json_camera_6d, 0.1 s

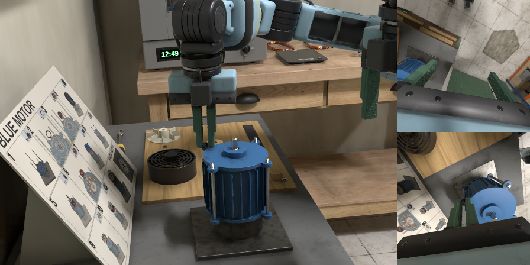R 12 13 831, 5 93 36, 99 -1 -11, 9. L 261 -12 617, 6 93 36, 29 33 -90, 110. Base. Camera 479, -6 -93 -36
{"right": {"position": [0.012, 0.013, 0.831], "rotation": [0.101, -0.368, 0.924, 0.994, -0.011, -0.113], "gripper": 0.009}, "left": {"position": [0.261, -0.012, 0.617], "rotation": [0.954, -0.158, 0.254, 0.294, 0.333, -0.896], "gripper": 0.110}, "base": [0.000, 0.000, 0.000]}

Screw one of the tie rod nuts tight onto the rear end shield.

{"right": {"position": [0.012, 0.012, 0.831], "rotation": [0.548, -0.334, 0.767, 0.835, 0.161, -0.526], "gripper": 0.000}, "left": {"position": [0.261, -0.012, 0.617], "rotation": [0.954, -0.158, 0.254, 0.293, 0.333, -0.896], "gripper": 0.110}, "base": [0.000, 0.000, 0.000]}
